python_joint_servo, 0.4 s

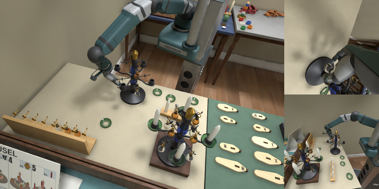R joints -75 65 57 85 89, 168 544 98, -68 -21 -71, 71 -45 -55, 24, tips 15 20 124, 15 74 125, 7 43 74. Torso joints 651. Base. Camera -256 1099 785, 30 -61 -73, -85 -52 8
arm.servo_j([-1.312, 1.126, 0.991, 1.491, 1.545])
arm.gripper.move(0.024)
arm.move_thumb(0.015, 0.020, 0.124)
arm.move_index(0.015, 0.074, 0.125)
arm.move_middle(0.007, 0.043, 0.074)
torso.move(0.651)
base.move(0.000, 0.000, 0.000)

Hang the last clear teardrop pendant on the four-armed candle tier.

arm.servo_j([-1.270, 1.020, 1.114, 1.383, 1.674])
arm.gripper.move(0.023)
arm.move_thumb(0.015, 0.019, 0.125)
